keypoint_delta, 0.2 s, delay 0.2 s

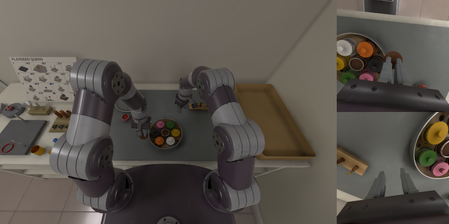R 83 679 498, -3 100 2, -70 -1 -72, 38. L -137 670 325, -3 99 -13, -99 -1 11, 12. Base. Head 0 55. Camera 791, 0 82 57, 100 0 0

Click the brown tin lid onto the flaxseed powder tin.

R583501547481499511510500491 L595507532513500503488499501 B500500500
